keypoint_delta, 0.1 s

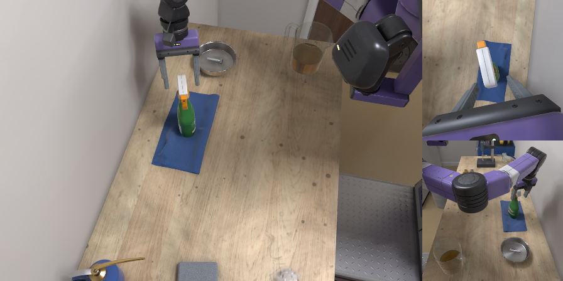R -92 767 659, 3 97 -26, -99 0 -13, 75. Camera 950, -1 86 52, 100 1 0

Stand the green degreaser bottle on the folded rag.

R500492544507500503494500501
